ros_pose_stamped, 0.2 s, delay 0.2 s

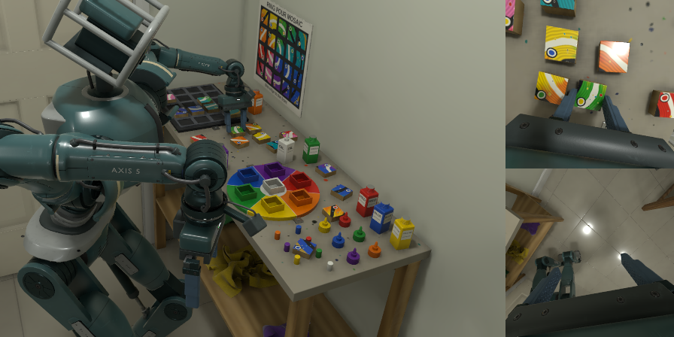R 361 -411 300, 0 0 -100, 0 -100 0, 110. L 224 622 24, 12 -15 -98, -79 -61 0, 47. Base. Camera 513 -1056 923, -11 84 -53, 98 17 7
right_pose: {position: {x: 0.3609, y: -0.4109, z: 0.3005}, orientation: {x: -1.000, y: 0.000, z: 0.000, w: 0.000}}
right_gripper: {position: 0.1100}
left_pose: {position: {x: 0.2241, y: 0.6218, z: 0.0241}, orientation: {x: 0.894, y: -0.437, z: 0.089, w: 0.043}}
left_gripper: {position: 0.0470}
base: {forward: 0.0000, left: 0.0000, turn_left: 0.000}

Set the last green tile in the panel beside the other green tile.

right_pose: {position: {x: 0.3609, y: -0.4110, z: 0.3005}, orientation: {x: -1.000, y: 0.000, z: 0.000, w: 0.000}}
left_pose: {position: {x: 0.2158, y: 0.6449, z: 0.0642}, orientation: {x: 0.953, y: -0.285, z: 0.095, w: 0.026}}
left_gripper: {position: 0.0391}
base: {forward: -0.0001, left: -0.0002, turn_left: 0.000}
